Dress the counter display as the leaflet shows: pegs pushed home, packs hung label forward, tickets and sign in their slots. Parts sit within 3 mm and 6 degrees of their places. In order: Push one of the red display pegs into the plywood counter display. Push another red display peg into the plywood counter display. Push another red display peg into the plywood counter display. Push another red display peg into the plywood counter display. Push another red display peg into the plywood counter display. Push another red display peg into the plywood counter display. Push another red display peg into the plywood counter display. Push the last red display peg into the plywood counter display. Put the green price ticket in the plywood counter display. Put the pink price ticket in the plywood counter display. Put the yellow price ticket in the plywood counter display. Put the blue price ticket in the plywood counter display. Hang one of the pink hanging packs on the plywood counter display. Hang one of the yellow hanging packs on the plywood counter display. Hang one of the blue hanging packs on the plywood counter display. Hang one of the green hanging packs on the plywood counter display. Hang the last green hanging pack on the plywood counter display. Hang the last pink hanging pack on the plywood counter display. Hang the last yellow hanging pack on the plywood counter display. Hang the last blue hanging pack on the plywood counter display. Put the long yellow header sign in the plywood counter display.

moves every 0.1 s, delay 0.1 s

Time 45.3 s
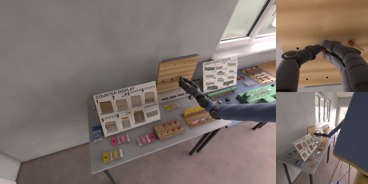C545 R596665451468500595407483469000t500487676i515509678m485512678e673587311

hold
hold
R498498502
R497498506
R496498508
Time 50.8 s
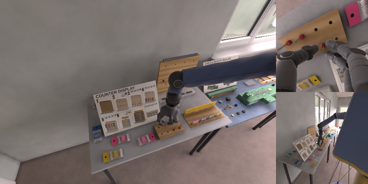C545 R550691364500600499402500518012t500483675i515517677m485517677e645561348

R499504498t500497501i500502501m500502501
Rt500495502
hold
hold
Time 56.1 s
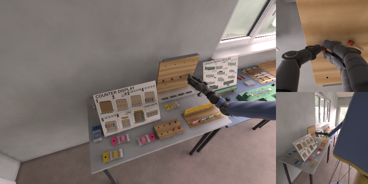C545 R615664457467501594407482467000t500488676i515510678m485512678e677584307

hold
hold
hold
R498498502
R497498506
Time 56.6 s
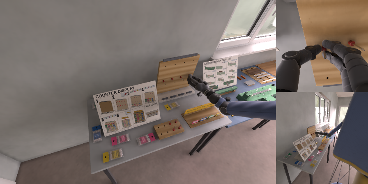C545 R615664458467501594407482467000t500488676i515510678m485512678e676584308

R496498508
R496498507
R497498503
hold
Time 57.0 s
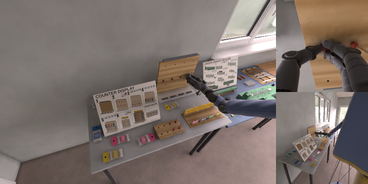C545 R614664461467501594407482467000t500488676i515510678m485512678e675585310

hold
Rt500501500i500500499m500498500
Rt500496500i500504500m500502500
Rt500492500i500509500m500507500
Rt500490501i500510501m500508500
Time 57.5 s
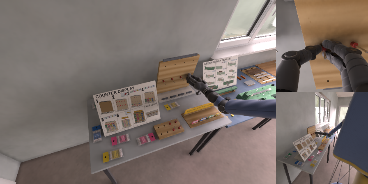C545 R614664461467501594407482467003t500487675i515513677m485512677e675585310

Rt500490502i500508501m500509501
Rt500491502m500508501
Rt500491502m500507501
Rt500492502
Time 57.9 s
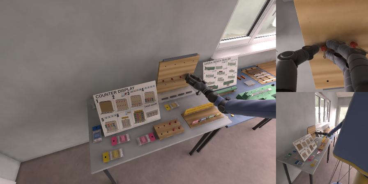C545 R614664461467501594407482467017t500480676i515520678m485521678e675585310

R499498500t500492502
R500498497
R504497488t500496501i500499500
R509497473t500505499i500497499m500497499
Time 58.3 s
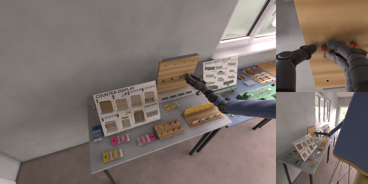C545 R615664459467501594407482468026t500474677i515520678m485524678e676584308

R511497461496499499500t500510497i500495498m500494498e518486473
R509496456489499498500t500504500i500501500m500497500e524473464
R499495454481500497500t500501500i500501500m500499500e526466457
R485498450476501497500t500497501i500503501e524467454
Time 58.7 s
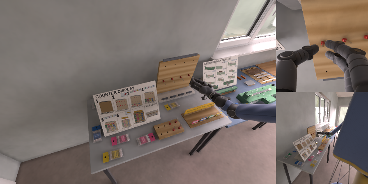C545 R618664441467517593407479471017t500480676i515518677m485520678e686574292

R474499448473501496500e518470461
R466501447472500496500t500499500
R462502447472501495500
R462503447473502495500
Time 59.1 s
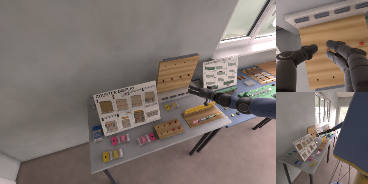C545 R605666419472552580405475483019t500478676i515520678m485520678e692564279

R464502447474502495500
R465502448474502495500
R464503448474503494500e490487536
R464504447474504493500e482484551
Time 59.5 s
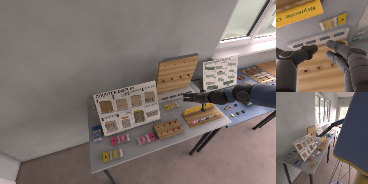C545 R590669396479579558403477496019t500478676i515520678m485520678e690560285

R464503447473505493500
R463503447473505493500
R463504448473505492500
R465506450475505491500
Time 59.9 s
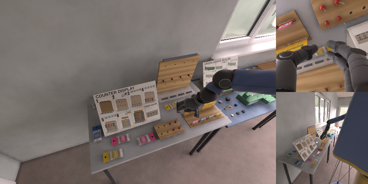C545 R575672372489596526401487510019t500478676i515520678m485520678e678554311

R468507455477505491500
R476509466483504493500e461494549
R484509479489502496500e474497530
R492505489494501498500
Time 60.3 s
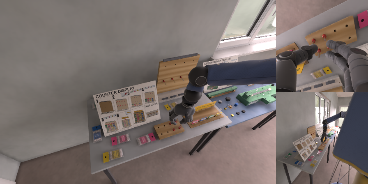C545 R565675357499600503401499517019t500478676i515520678m485520678e663551332

hold
hold
hold
hold
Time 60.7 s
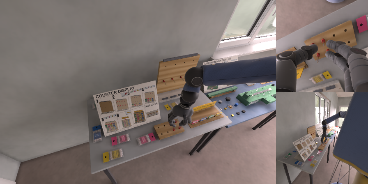C545 R564676356500600500401500517019t500478676i515520678m485520678e661552333

hold
R498513499t500501500i500499500
R498528499t500504498i500497499m500498499
R499534499t500501500i500499500m500500501
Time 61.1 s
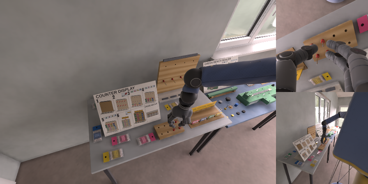C545 R564682356500600500401500517018t500479676i515519678m485520677e660555335

R499532499t500503499i500498499m500498499e498517502
R499523498t500505499i500497499m500496499
R499513499t500500501i500500501m500498501
R499505498t500500501i500500501m500499500
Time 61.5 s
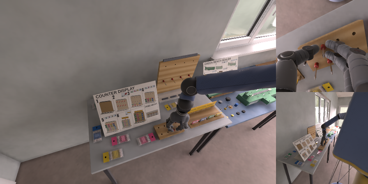C545 R564694356500600500401500517011t500483675i515517677m485517677e658561336

Rt500497501i500501501m500501501
hold
hold
Rt500504500i500495500m500496500
hold
